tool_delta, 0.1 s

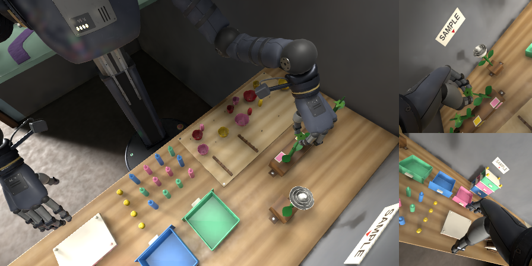R -418 528 138, 0 100 0, 54 0 -84, 96, tips 15 -12 123, 21 106 124, 4 106 125, -13 107 122, -28 104 102. L 230 527 287, 8 100 4, -44 0 90, 14, tips 14 -25 125, 24 -55 125, 6 -54 126, -10 -42 56, -22 -42 51. Base. Camera 742, -8 85 52, 100 10 0

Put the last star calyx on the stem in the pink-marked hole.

R500500500 L500500508500500500486t500486497i499506498m499508496r500500501l501501501 B500500500
